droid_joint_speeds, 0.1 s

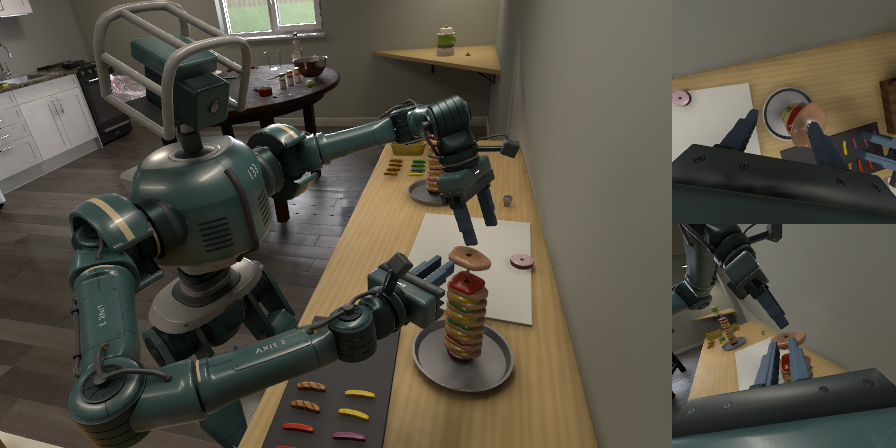R joints 80 32 -83 90 -16 23 -83, 531 73 283, 16 99 -3, 99 -16 -1, 14. L joints 103 42 -80 93 -95 93 45, 547 202 292, 36 -3 -93, -8 -100 0, 70. Torso joints 377. Base. Camera 764 -464 704, -56 67 -50, 80 60 -9

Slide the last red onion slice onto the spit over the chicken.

[0.07, -0.59, -0.04, -0.43, -0.08, -0.16, 0.09, 0.87, -0.13, 0.49, -0.03, 0.13, -0.23, -0.09, 0.10, 0.37, -0.001, 0.000, 0.000, 0.00]
